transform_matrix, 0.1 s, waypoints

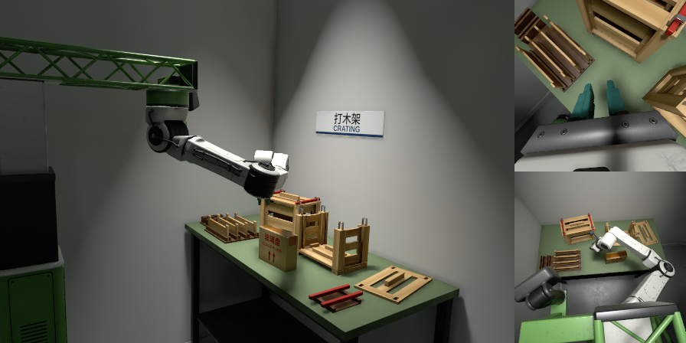R 784 77 1009, 32 41 -85, 80 -60 1, 26. Base. Camera -86 -1240 1355, 53 84 -14, 85 -53 3
matrix: 0.511 0.800 0.316 0.784 0.686 -0.601 0.411 0.077 0.519 0.006 -0.855 1.009; gripper: 0.026
base: 0.000 0.000 0.000

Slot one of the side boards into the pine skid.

matrix: 0.422 0.871 0.251 0.762 0.750 -0.491 0.443 0.127 0.509 0.001 -0.861 0.990
base: 0.000 0.001 0.000
